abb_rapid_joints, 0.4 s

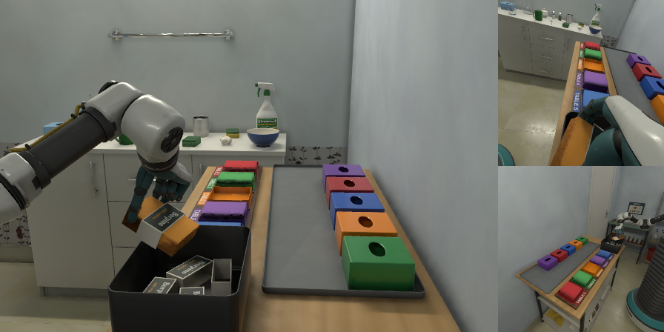R joints 15 50 106 86 -84 -8, 436 -312 180, -23 32 -92, 82 57 0, 73, tips 15 0 124, 24 88 125, 6 89 125, -10 43 56, -22 41 51. Torso joints 399. Base. Camera 127 -1078 486, 55 79 -28, 82 -57 -1
MoveAbsJ [15.3,50.2,106.1,85.7,-84.4,-8.3], vmax, fine, tool0;
g_MoveTo 73.1;
Set_thumb [14.5,0.3,124.4];
Set_index [23.5,87.9,125.2];
Set_middle [5.9,89.0,125.5];
Set_ring [-9.8,43.3,55.7];
Set_little [-21.7,41.5,50.5];
Set_torso [399.4];
Set_base [0.0,0.0,0.0];

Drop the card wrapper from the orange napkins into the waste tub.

MoveAbsJ [22.6,46.4,88.6,98.7,-93.4,-8.9], vmax, fine, tool0;
g_MoveTo 58.4;
Set_thumb [15.1,12.7,125.1];
Set_index [23.7,81.7,125.3];
Set_middle [5.7,83.1,125.1];
Set_ring [-9.9,43.6,55.5];
Set_little [-20.9,40.7,51.1];
Set_base [-0.2,0.0,0.0];
